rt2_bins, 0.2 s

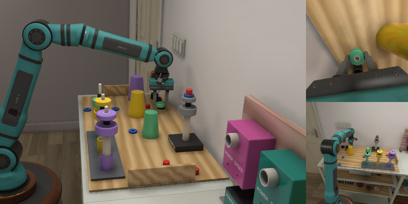R 712 341 882, 0 0 -100, -91 -41 0, 42. Base. Camera 1163 -1150 1436, -29 90 -33, 95 32 4

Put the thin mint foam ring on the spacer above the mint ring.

0 124 115 164 128 128 128 160 128 128 128
